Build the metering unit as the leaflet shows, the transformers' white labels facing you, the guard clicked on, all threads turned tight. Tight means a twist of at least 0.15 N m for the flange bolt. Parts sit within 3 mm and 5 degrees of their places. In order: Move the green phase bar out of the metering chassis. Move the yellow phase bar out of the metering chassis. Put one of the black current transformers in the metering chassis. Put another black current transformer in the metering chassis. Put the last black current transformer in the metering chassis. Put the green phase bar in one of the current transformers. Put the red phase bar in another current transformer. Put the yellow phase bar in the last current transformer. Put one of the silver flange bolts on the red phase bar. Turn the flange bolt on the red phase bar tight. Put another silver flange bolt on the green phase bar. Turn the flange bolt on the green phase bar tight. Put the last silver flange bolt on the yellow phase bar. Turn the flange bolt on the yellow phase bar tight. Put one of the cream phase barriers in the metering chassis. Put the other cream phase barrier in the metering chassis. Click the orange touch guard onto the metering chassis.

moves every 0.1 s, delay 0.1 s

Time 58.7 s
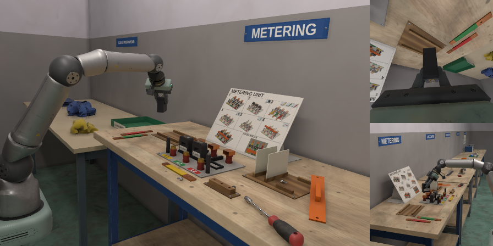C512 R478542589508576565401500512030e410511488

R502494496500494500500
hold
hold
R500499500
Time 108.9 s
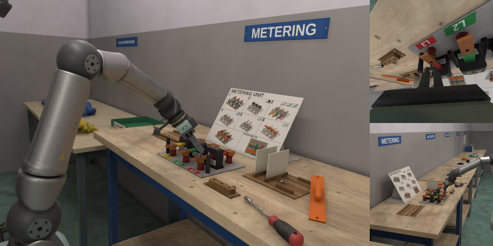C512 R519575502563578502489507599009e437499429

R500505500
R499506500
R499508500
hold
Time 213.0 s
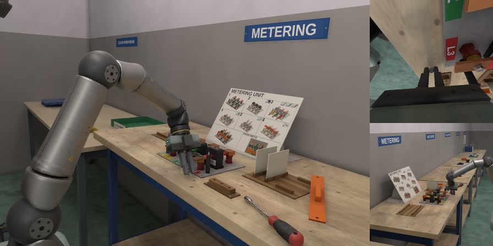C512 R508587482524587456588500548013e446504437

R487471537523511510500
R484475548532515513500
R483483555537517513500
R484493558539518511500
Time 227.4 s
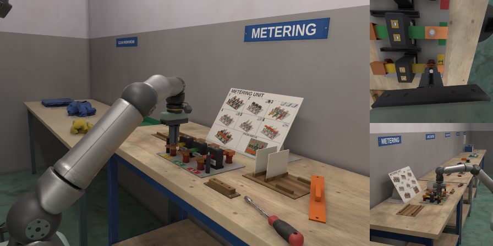C512 R492579539500600500413500451009e468523452

R500500499500555500500
R500500499500556500500
R500500500499556500500
R500500500499555501500e492498504
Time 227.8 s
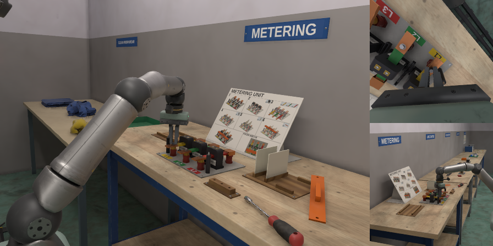C512 R492579539500600500406500534009e463520453

R500500500500555500500
R500500499500556500500
R500500499500555500500
R500500499500555500500
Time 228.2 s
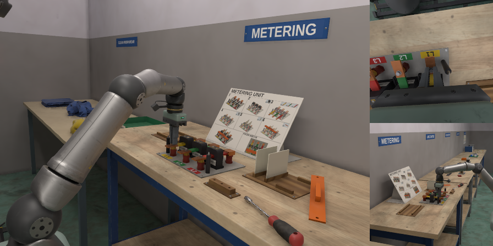C512 R492579539500600500454500589009e460519454

R500500500500555500500
R500500499500555500500e493499503
R500500499500555500500
R500500499500556500500
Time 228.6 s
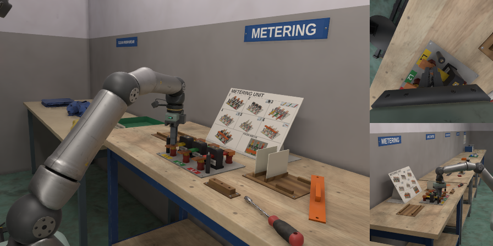C512 R492579539500600500545500589009e455517456

R500500499500556500500
R500500499499555500500
R500500499499555500500
R500500499500551500500
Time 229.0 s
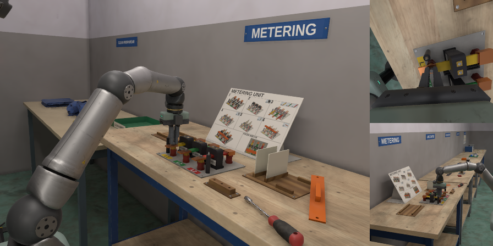C512 R492579539500600500594500535009e451517458

R500500499500544500500
R500500499500530500500
R500500499499513500500e501500500
R500500499499503500510
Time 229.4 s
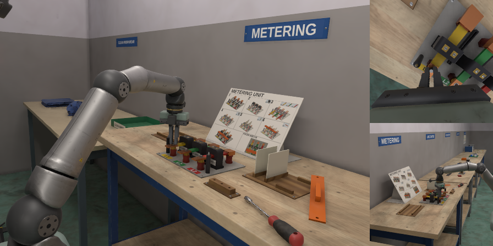C512 R492579539500600500595500469009e448516460

R500500499500500500508
hold
hold
R500500500500491500500
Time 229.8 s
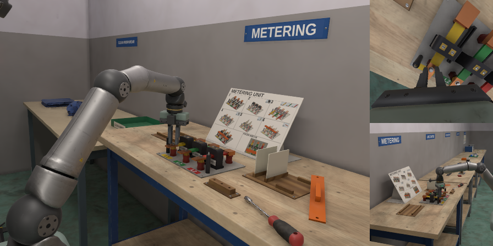C512 R492579539500600500595500468017e449516459

R500500500500476500500
R500500500500462500500
R500500501500452500500
R500500500500447500500
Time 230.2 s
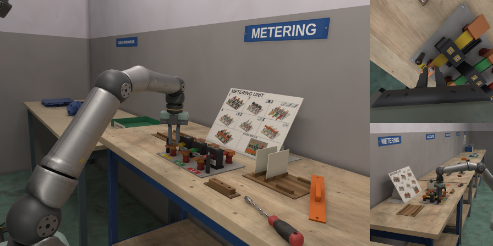C512 R492579539500600500599500511017e451516458

R500500500500445500500
R500500500500444500500
R500500500500445500500e512503495
R500500500500445500500
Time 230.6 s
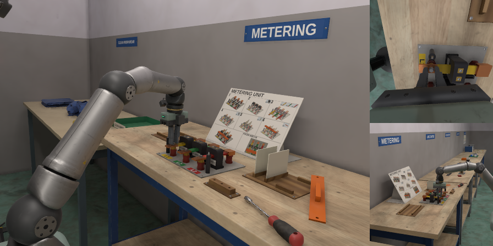C512 R492579539500600500558500582017e455517456

R500500500500445500500
R499500500500444500500
R500500500500445500500
R500501500500445500500
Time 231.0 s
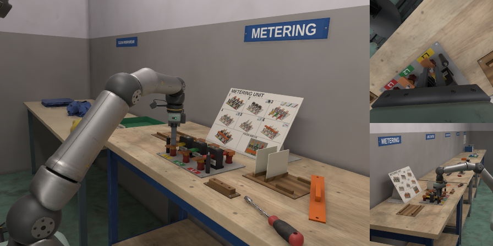C512 R492579539500600500487500599017e458518455

R500501500500445500500
R501500500500445500500e512505496
R500500500500445500500
R500500500500444499500
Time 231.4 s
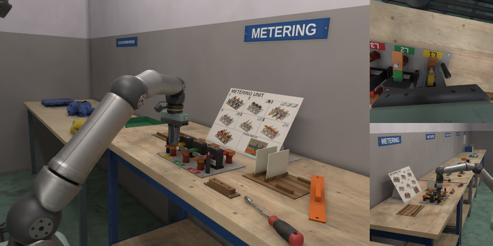C512 R492579539500600500412499547017e463520453

R500500500500444499500
R500500500500445500500e512508497
R500500500500445500500
R500500500500445500500
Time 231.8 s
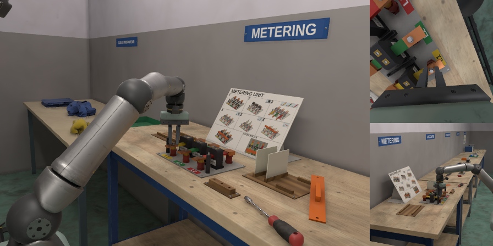C512 R492579539500600500406500465017e468523452

R499500500500445500500
R500501500500445500500
R500500500500445500500e513509498
R500500500500449500500
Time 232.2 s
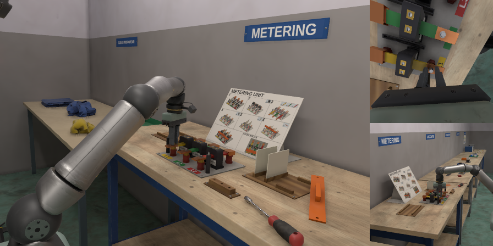C512 R492579539500600500455500411017e471525451

R501500500500456500500
R500500500500470500500
R500500500500487500500
hold
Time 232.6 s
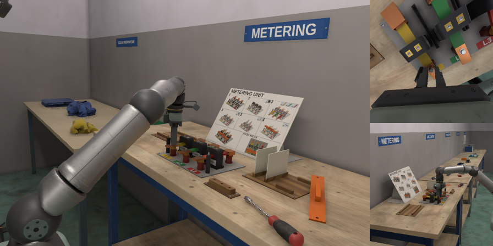C512 R492579539500600500519500402017e475528450

hold
R500500500
R500500500500500500483
hold
hold
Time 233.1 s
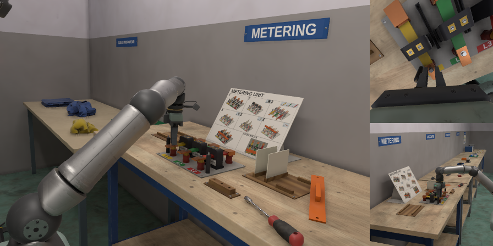C512 R492579539500600500520500402009e475528450

hold
R500500499500509500500
R500500499500524500500
R500500499500538500500
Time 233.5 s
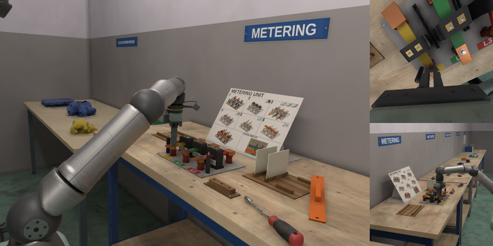C512 R492579539500600500510500401009e475528450

R500500499499548500500e493494502
R500500499499554500500
R500500499500556500500
R500500499499556500500
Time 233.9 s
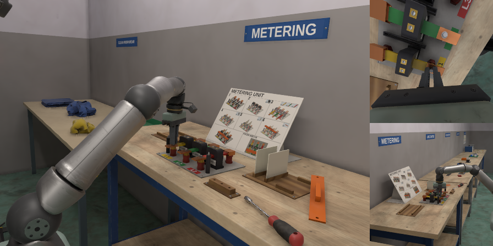C512 R492579539500600501432500426009e470524451

R500500499499556500500
R500500499500556500500e491495502
R500500499500555500500
R500500499499555500500
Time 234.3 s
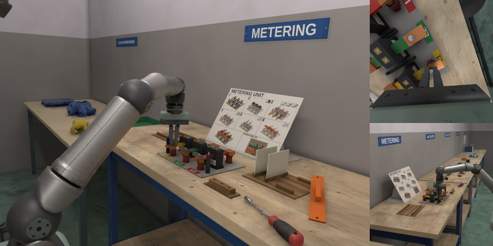C512 R492579539500600501400500503009e465521452

R500500499499556500500
R500500499500555500500
R500500499500555500500
R500500499500555500500e493497503
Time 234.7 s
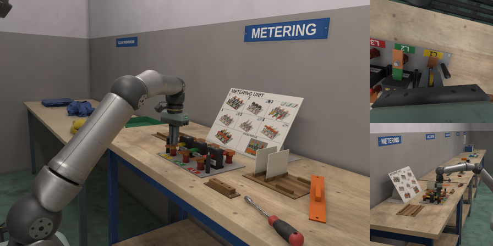C512 R492579539500600500436500577009e460519454

R500500499500556500500
R500500499500556501500
R500500499500555501500
R500500499499555500500
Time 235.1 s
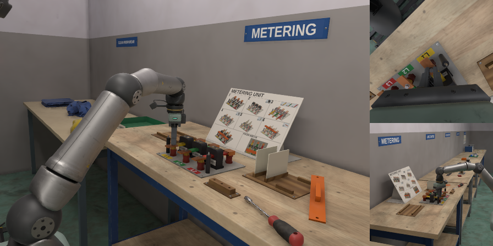C512 R492579539500600501515499599009e457518455

R500500499499556500500
R500500500499555500500
R500500500500555500500
R500500500500556500500e493498503
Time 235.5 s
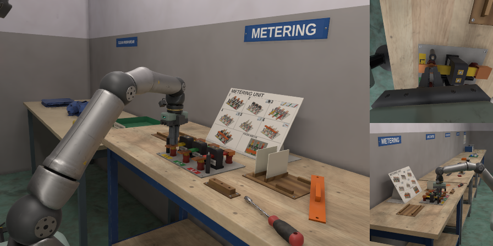C512 R492579539500600500578500563009e453517457

R500500500500556500500
R500500500500551500500
R500500500500543500500
R500500500500530500500
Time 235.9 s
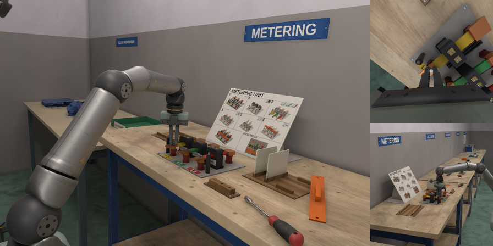C512 R492579539500600500598500480009e449516459

R500500500500514500500
R500500500499503500510
R500500500499500500508
hold
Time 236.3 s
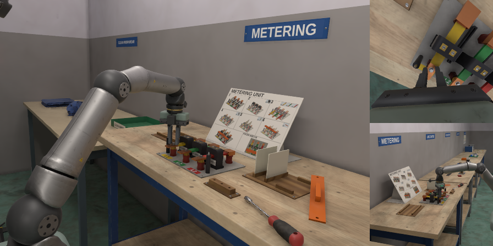C512 R492579539500600500595500468019e448517460

hold
R500500500501491500500
R500500500501476500500
R500500499500462500500
